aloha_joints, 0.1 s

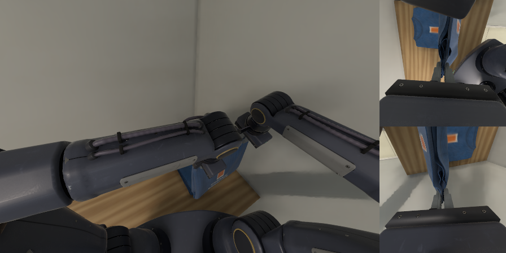R joints -10 -14 6 114 -32 69 -92, 350 -260 398, 33 -13 -93, 88 41 25, 6. L joints -67 19 2 99 -23 78 8, 262 -72 400, 27 3 -96, -88 -40 -26, 8. Torso joints 579. Base. Head -6 45. Camera 51 -10 795, 70 -7 -71, -11 -99 0
[-1.175, 0.336, 0.027, 1.725, -0.408, 1.355, 0.145, 0.07, -0.177, -0.241, 0.103, 1.998, -0.560, 1.212, -1.602, 0.05, 0.579, 0.000, 0.000, 0.000, -0.106, 0.787]

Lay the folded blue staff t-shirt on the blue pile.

[-1.158, 0.354, 0.021, 1.721, -0.403, 1.332, 0.139, 0.07, -0.168, -0.212, 0.091, 1.993, -0.571, 1.194, -1.607, 0.04, 0.579, 0.000, 0.000, 0.000, -0.104, 0.786]
